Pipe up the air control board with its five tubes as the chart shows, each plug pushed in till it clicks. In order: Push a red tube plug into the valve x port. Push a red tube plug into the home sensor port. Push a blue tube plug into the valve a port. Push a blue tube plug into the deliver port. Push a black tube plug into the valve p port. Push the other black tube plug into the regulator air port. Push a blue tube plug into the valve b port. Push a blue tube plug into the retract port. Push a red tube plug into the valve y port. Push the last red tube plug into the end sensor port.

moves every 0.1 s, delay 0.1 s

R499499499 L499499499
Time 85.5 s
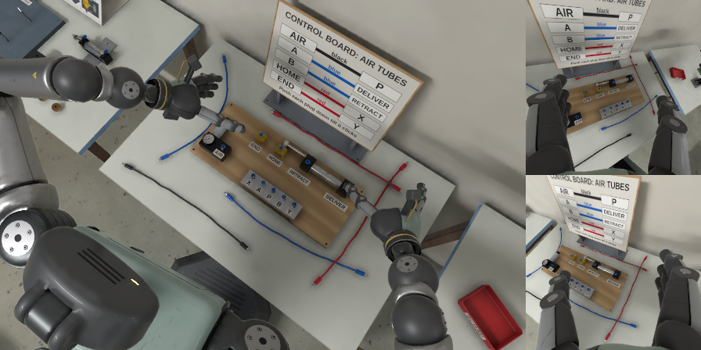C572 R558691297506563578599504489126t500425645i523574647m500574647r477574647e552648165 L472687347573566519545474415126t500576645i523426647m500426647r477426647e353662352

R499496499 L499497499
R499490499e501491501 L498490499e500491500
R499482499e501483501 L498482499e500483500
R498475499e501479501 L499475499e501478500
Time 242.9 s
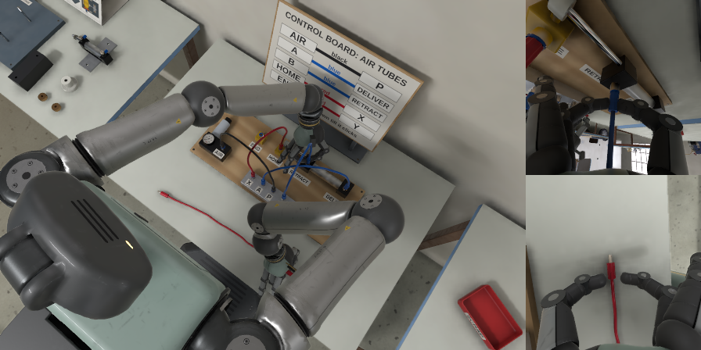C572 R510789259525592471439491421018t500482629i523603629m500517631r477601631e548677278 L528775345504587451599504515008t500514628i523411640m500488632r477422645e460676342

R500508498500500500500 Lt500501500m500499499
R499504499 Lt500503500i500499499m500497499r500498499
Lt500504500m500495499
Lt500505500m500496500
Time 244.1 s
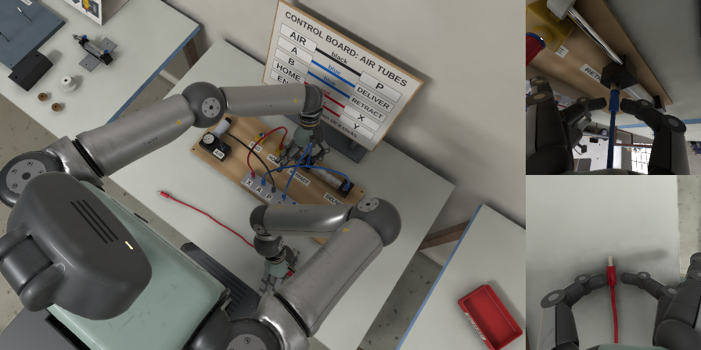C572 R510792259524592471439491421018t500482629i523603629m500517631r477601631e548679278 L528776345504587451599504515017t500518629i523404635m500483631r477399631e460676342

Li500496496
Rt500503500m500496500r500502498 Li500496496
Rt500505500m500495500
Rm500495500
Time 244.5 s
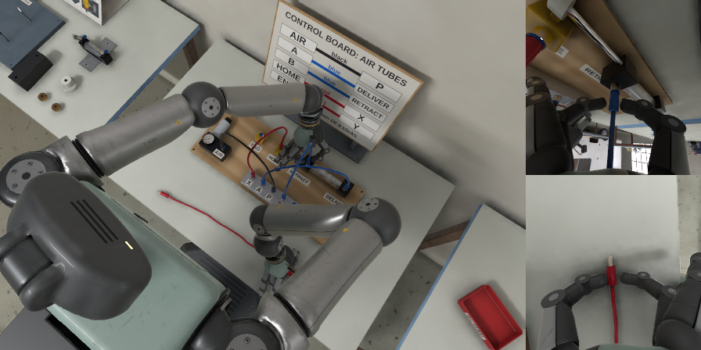C572 R510792259524592471439491421012t500484629i523603629m500514631r477600631e548679278 L528776345504587451599504515017t500518629i523403634m500483631r477397629e460676342

Rt500504500m500494500
Rt500503500m500494500 Li500496497
Rt500501498i500499501m500495497r500502498
R499500499t500506495i500495504m500488491r500499500
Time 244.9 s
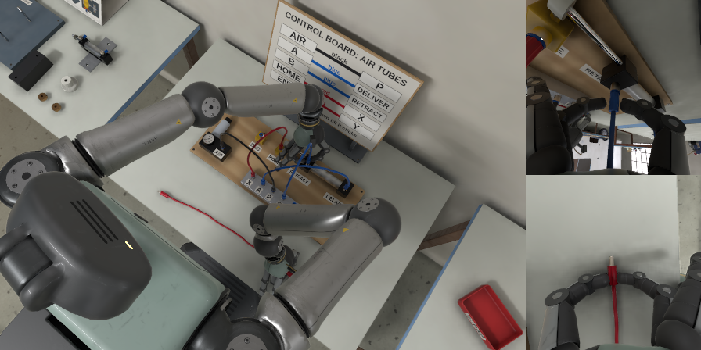C572 R510792259524592471439491421008t500486629i523603629m500511632r477600631e548679278 L528775345504587451599504515017t500518629i523402633m500483631r477398629e460676342

R499501499t500512491i500494505m500480485r500496503 Li500496496
Rt500513491i500494505m500480485r500494505
R499500500t500514491i500494505m500479485r500494505 Li500496497
Ri500494505m500478485r500493505
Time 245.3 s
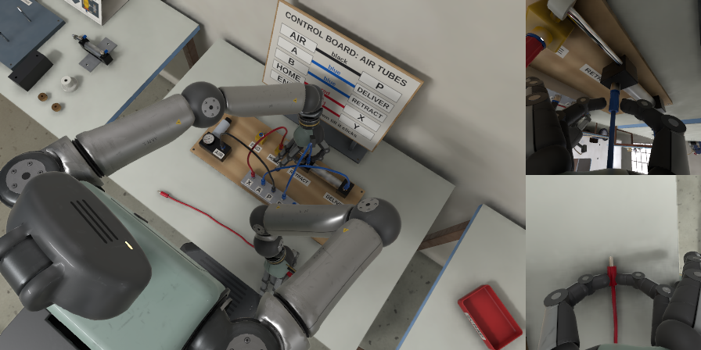C572 R510792259524592470439490421006t500486628i523596634m500510630r477597634e548679278 L528775345504587451599504515017t500518629i523401632m500483631r477398629e460676342

R500501501t500514491i500493505r500493505
Ri500493504
Ri500493504
Ri500493504 L498499499
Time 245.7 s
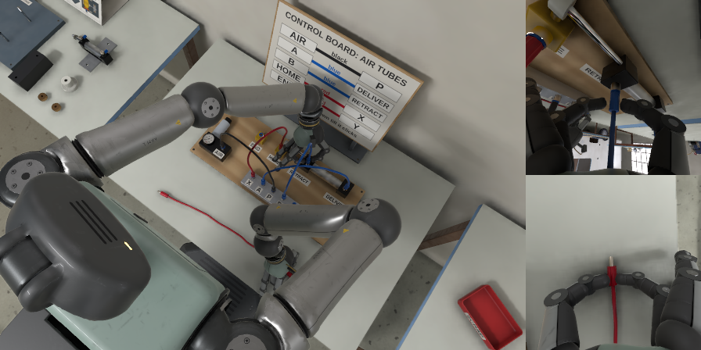C572 R510792259524592470439490421006t500486629i523587640m500510630r477597634e548679278 L528775345504587451599504515017t500518629i523397629m500483631r477398629e460676342

Ri500493504
Ri500493504
hold
hold
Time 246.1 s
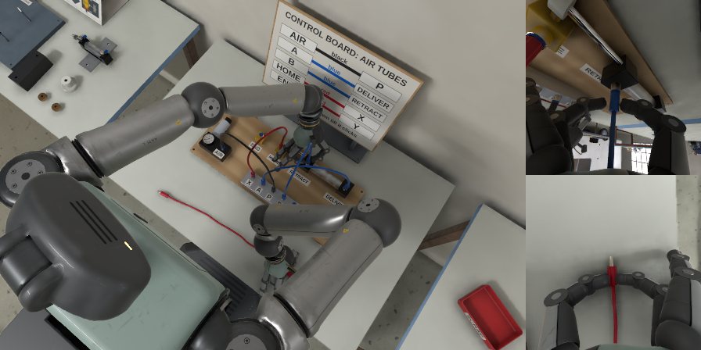C572 R510792259524592470439490421006t500486629i523580644m500510630r477597634e548679278 L528776345504587451599504515017t500518629i523397629m500483631r477398629e460676342

R500496501 L498496502
R499490501 L498492505
R499482503502500500500t500515490i500499500r500493505 L498486508
R499475506504501501500r500494504 L498479509
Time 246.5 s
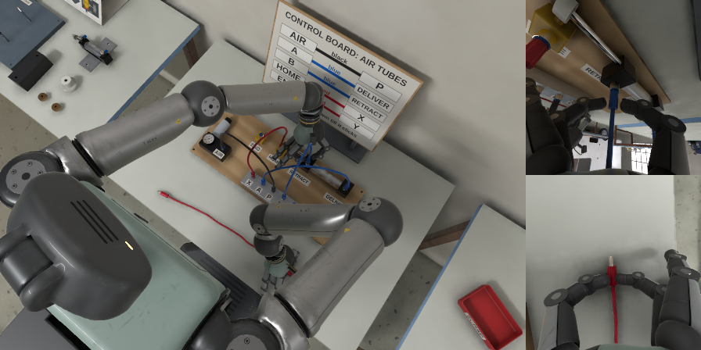C572 R510789260524593471439491421006t500486629i523579645m500510630r477590639e549676278 L528773347504587451599504515017t500518629i523397629m500483631r477398629e460674343

R504473513511503504500 L499465508501499501500
R508476520519506507500 L500453505503497502500
R511481525524507509500 L503443502506492503500e496459510
R513485526525508511500 L504439498508489505500
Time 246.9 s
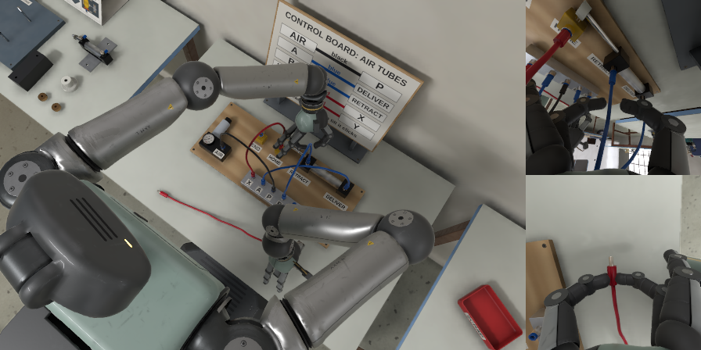C572 R513779269514599494433504425006t500486629i523578645m500510630r477586642e562665262 L529754350505590456598505521017t500518629i523397629m500483631r477398629e458660348

R514486527525508513500 L503437496510486506500
R514487527525507513500 L502439496511485506500
R513486525525507514500 L496444499511485505500
R514484527525508515500e498512398 L489447505511485504500
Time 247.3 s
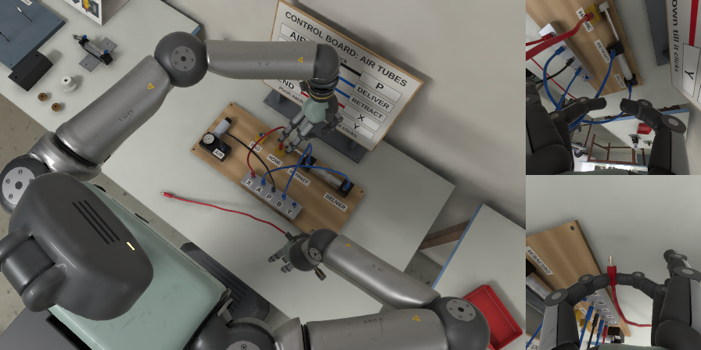C572 R520772283493594534421516440006t500486629i523578645m500510630r477586642e572664219 L531725350506597475588507546017t500518629i523397629m500483631r477398629e453640349

R513483527525507516500e487516414 L477455512510486503500
R511483526524506517500e485512436 L468461519509486502500
R505483528524506518500e487511460 L459469526510485502500e464470515
R496484530524505518500e493513482 L451477530511483502500e458470515
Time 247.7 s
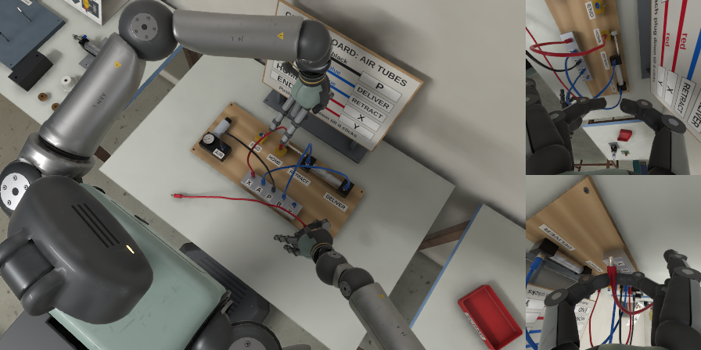C572 R523764296477573565412513454006t500486629i523578645m500510630r477586642e567669192 L516710360507599492575500566017t500518629i523397629m500483631r477398629e439625355

R489488529523504519500 L448486531512483501500
R486491528522503519500 L447491532512483500500
R485496526518502517500 L446496532512482499500e454490515
R485502522514501513500 L445499532512482498500e455486508
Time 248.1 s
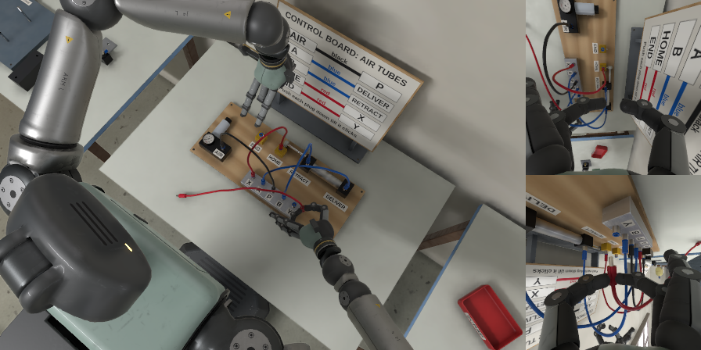C572 R518760308466544583408502461006t500486629i523578645m500510630r477586642e567677195 L493707375508599512555486582017t500518629i523397629m500483631r477398629e418618363

R488510515508500507500 L445501532512483498500e456489506
R493517507503500503500 L445502531512483497500e456497508
R496517503 L444504530512483496500e455503508
R497513500 L444507529511483495500e455507507
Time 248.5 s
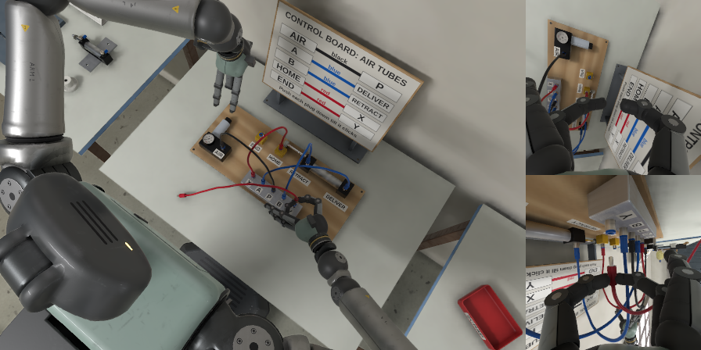C572 R516766311464538585408500461006t500486629i523578645m500510630r477586642e567684202 L473708387508595530534470589017t500518629i523397629m500483631r477398629e397616366

R499506499 L444508528512483494500e455509505
L443509527512484494500e453513504
L442512524512485493500e450521503
L442516520511486493500e449528502
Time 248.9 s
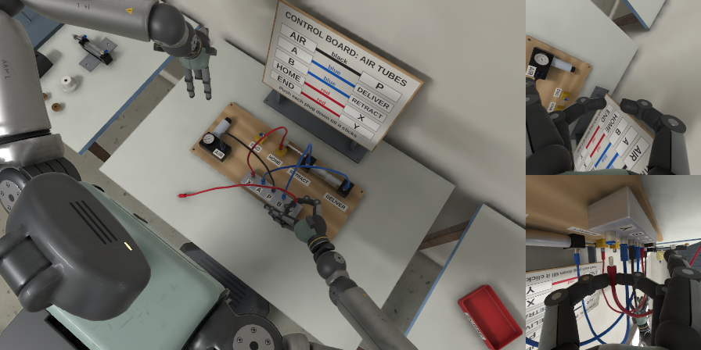C572 R515768311464538585408500461006t500486629i523578645m500510630r477586642e567685203 L448712400508588547509452587017t500518629i523397629m500483631r477398629e375622368

L442520516509489494500e447532498
L442524513506492496500e444535492
L445526508503496498500e443544487
L449527504e443551481
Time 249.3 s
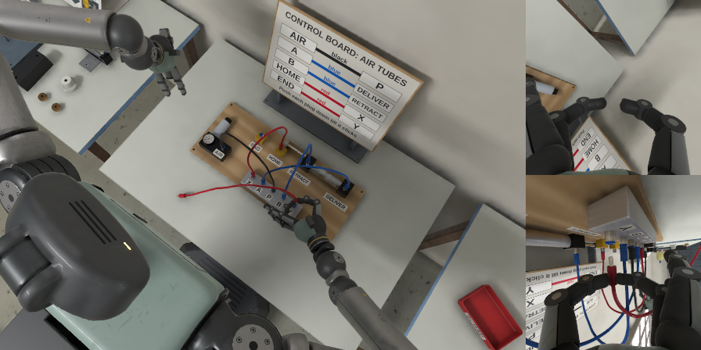C572 R515768311464538585408500461006t500486629i523578645m500510630r477586642e567685203 L424722406507582556495444583017t500518629i523397629m500483631r477398629e349639365

L456524502e454548479
L465520501e464538478
R500500499 L476513500e477523484
L485508499e486513488
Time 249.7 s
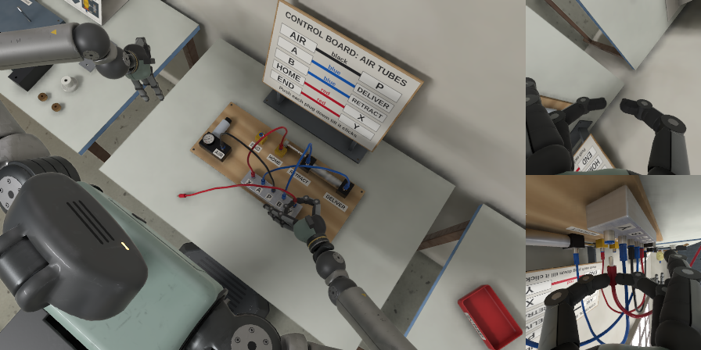C572 R515768311464539585408500461006t500486629i523578645m500510630r477586642e567685203 L408732407507582556495444583017t500518629i523397629m500483631r477398629e332656355

L493503499e493506495
Le499502499
hold
hold
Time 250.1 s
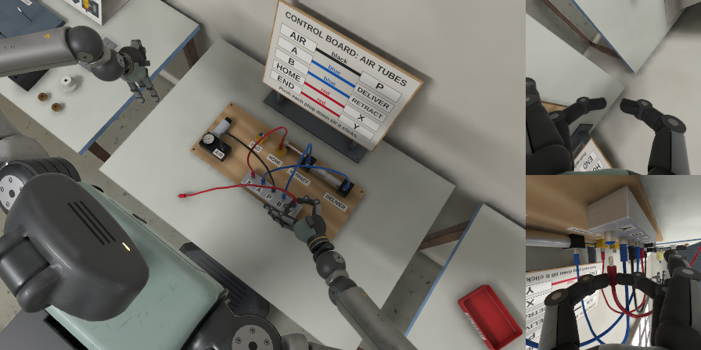C572 R515768311464538585408500461006t500486629i523578645m500510630r477586642e567686203 L406733407507582556495444583017t500518629i523397629m500483631r477398629e330658353

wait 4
Ri500499500m500479486
R501499499 L501499499
hold
hold
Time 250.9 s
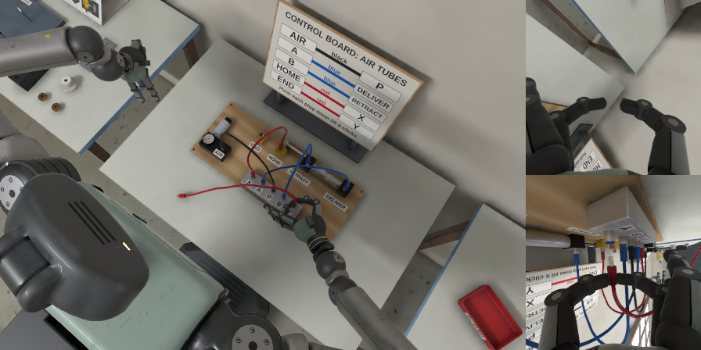C572 R516768311464538585408500461006t500487629i523577645m500510631r477586642e567685203 L407732407507582556495444583017t500518629i523397629m500483631r477398629e331657354

L500499499
hold
R499500499
R499504499501500500500
R499508499502500501500
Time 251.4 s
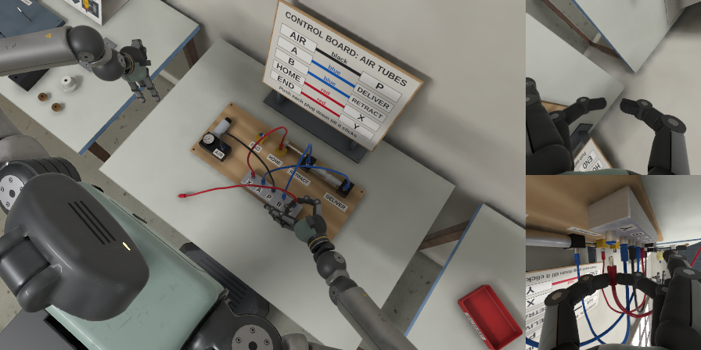C572 R515768311464538585408500461006t500487629i523577645m500510631r477586642e567686203 L407732407507582556495444583017t500518629i523397629m500483631r477398629e331657354

R499508499
R500506499
R500504499
R499504499
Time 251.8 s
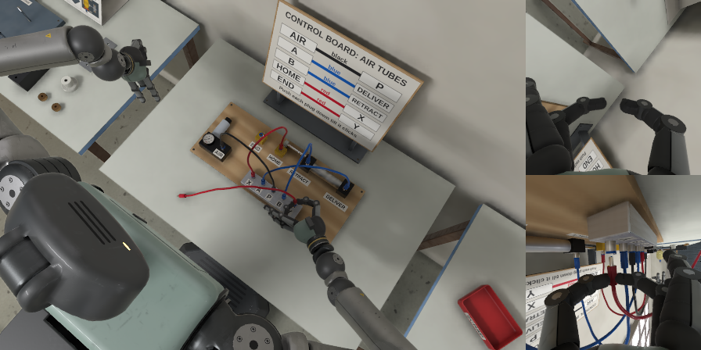C572 R515772311464537586408500461006t500487629i523577645m500510631r477586642e566688205 L407732407507582556495444583017t500518629i523397629m500483631r477398629e331657354

R499505499
R500505499
R500504498
hold
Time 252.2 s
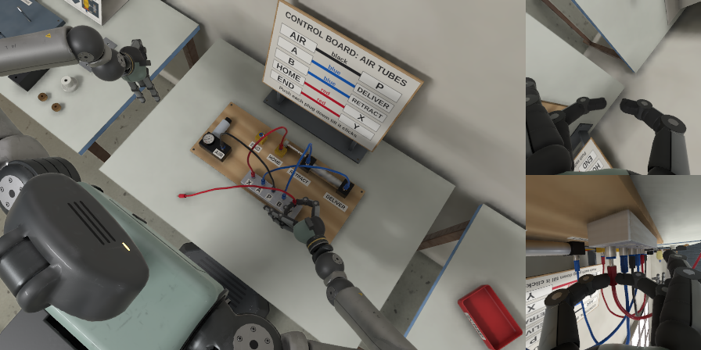C572 R515773312463536586408500461006t500487629i523577645m500510631r477586642e566689205 L407732407507582556495444583017t500518629i523397629m500483631r477398629e331657354

hold
R501505498
R501508497
R501509497
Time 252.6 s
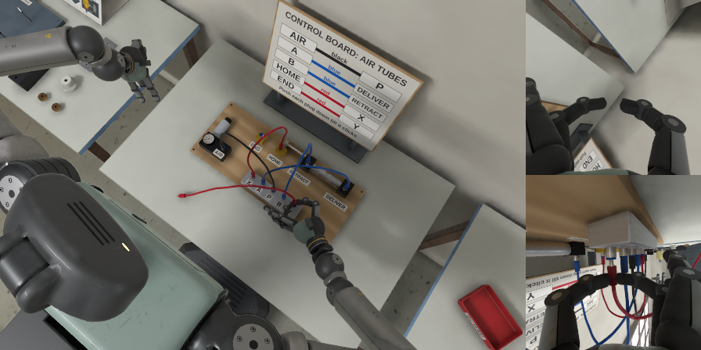C572 R515774311463536586408500461006t500487629i523577645m500510631r477586642e566690206 L407732407507582556495444583017t500518629i523397629m500483631r477398629e331657354

R500510497
R501512497
R501512497
R501512496t500514491m500477484
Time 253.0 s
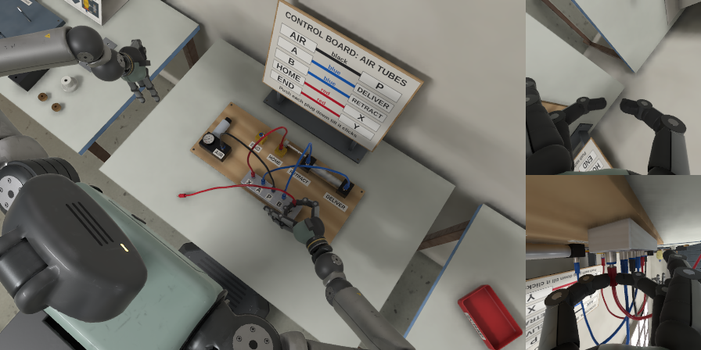C572 R515775312463535586408500461006t500487628i523577645m500511631r477586642e565691206 L407732407507582556495444583017t500518629i523397629m500483631r477398629e331657354

hold
hold
R500506497
R500503497
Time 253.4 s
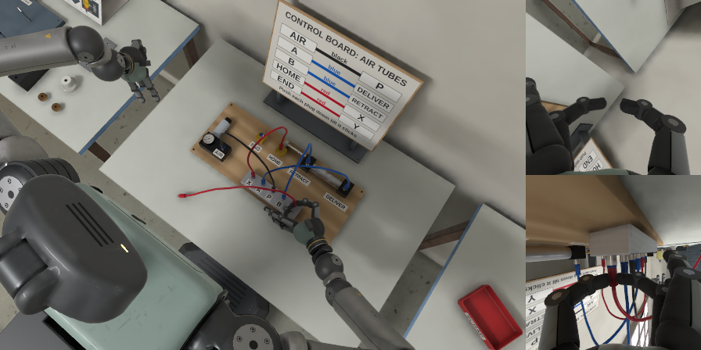C572 R515776311464536586408500461006t500487628i523577645m500511631r477586642e565691206 L407732407507582556495444583017t500518629i523397629m500483631r477398629e331657354

R500501497
R500499498
R500498498
hold
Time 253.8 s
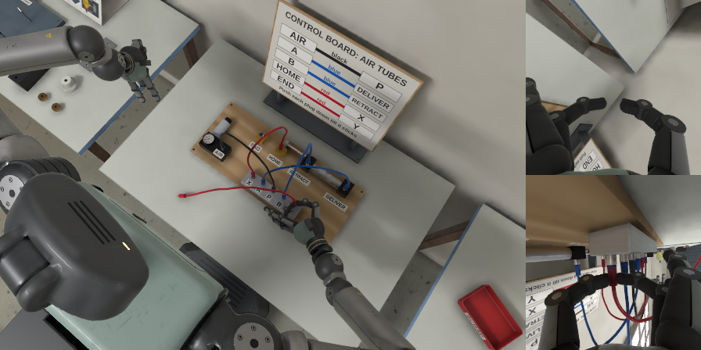C572 R515775311464537586408500461006t500487629i523577645m500510631r477586642e566691206 L407733407507582556495444583017t500518629i523397629m500483631r477398629e331657354

hold
hold
hold
hold
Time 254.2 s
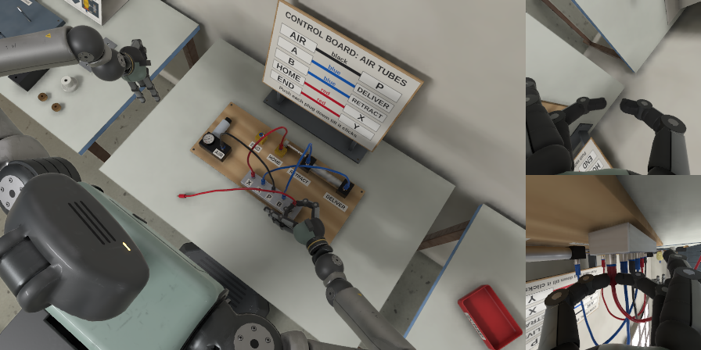C572 R515775311464537586408500461006t500486629i523577645m500510631r477586642e566691206 L407732407507582556495444583017t500518629i523397629m500483631r477398629e331657354

Rt500510493m500484489
Rt500503498m500495497
Rt500499500m500500501
Rm500501500
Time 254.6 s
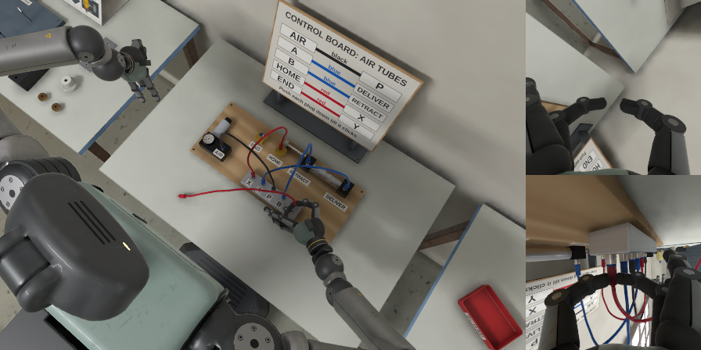C572 R515775311464537586408500461007t500486629i523577645m500511631r477586642e566691206 L407732407507582556495444583017t500518629i523397629m500483631r477398629e331657354

Rt500499500m500501500
Rt500499500m500501500
Rt500496500i500502499m500504500r500501499
Rt500495500i500510495m500506500r500507495
Rt500496500i500517491r500510493
Rt500499500r500511492
